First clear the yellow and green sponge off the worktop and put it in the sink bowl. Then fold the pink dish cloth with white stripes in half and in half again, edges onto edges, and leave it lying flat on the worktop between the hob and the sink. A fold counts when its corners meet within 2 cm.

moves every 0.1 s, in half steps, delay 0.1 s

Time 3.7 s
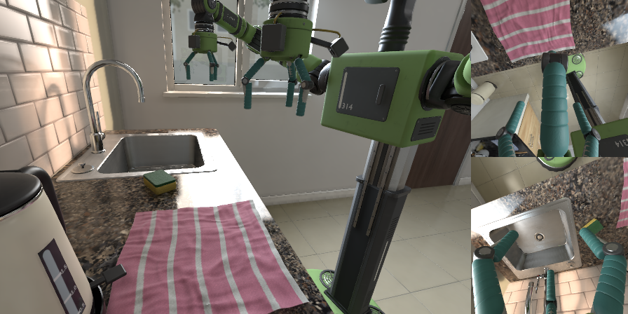C520 R475510461500600500546500411102e523471508 L520517359500600500454500589102e578473322

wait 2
R500500504500502500500
R497500510500504500500
R497498518498508502500
R496498524498512502500e513500515
R496498532496516502500e517500519
R495500538496520502500e519500521
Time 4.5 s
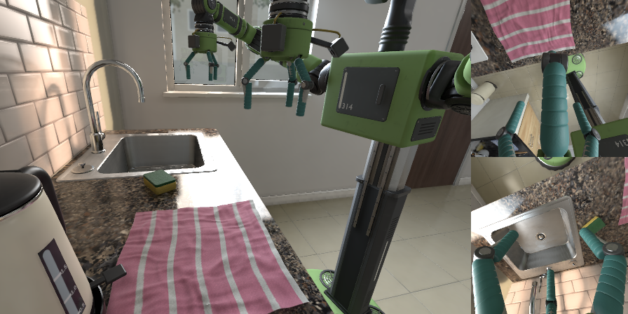C520 R474509464499600499541499409102e525472510 L520517359500600500454500589102e578473322

R495500546494522502500e520506527
R496502550494526502500e524508532
R496506556492528501500e526510534
R498510558492532501500e528514536
R498514560490532501500e528518536
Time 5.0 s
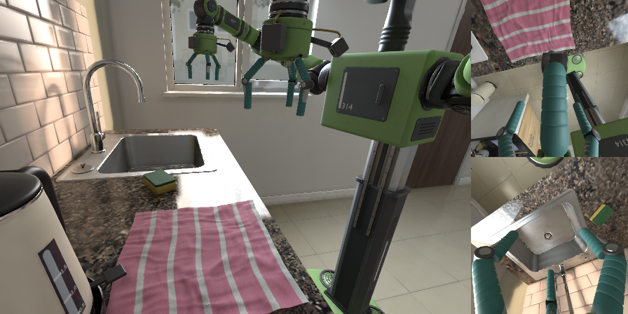C520 R473510475497600494523495403102e530474517 L520517359500600500454500589102e578473322

R500518560488534499500e529526538
R500524558486534497500e529532538
R502532554484536497500e527538538
R503540548482536495500e526540536
R503546540480536493500e522546532
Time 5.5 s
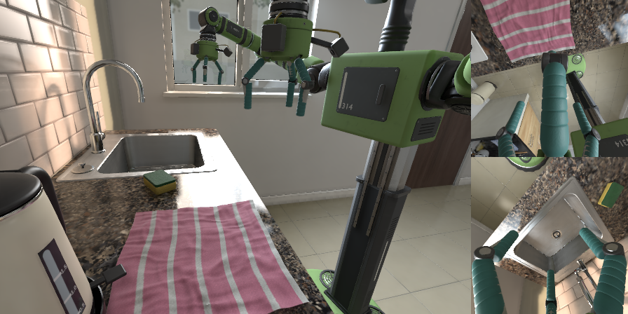C520 R473515488496599484496484401102e537481526 L520517359500600500454500589102e578473322

R502552532479534490500e518550527
R501558520479532490500e510556523
R498562506479530488500e509558519
R497566492479526486500e501564512
R496566476477524484500e492564505
